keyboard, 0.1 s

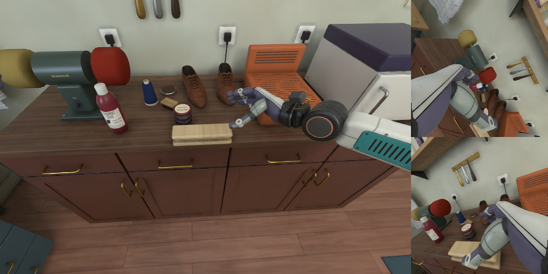R 75 301 395, -89 45 7, 1 -15 99, 93, tips 15 -10 122, 21 103 119, 4 105 123, -13 105 119, -28 102 98. L -357 120 265, 75 12 65, 63 -43 -64, 93, tips 15 10 122, 21 -103 119, 4 -105 123, -13 -106 119, -28 -101 98. Camera 448, 0 73 69, 100 0 0

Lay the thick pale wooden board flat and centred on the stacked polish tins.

R> a3 f3 w3 q1 l1
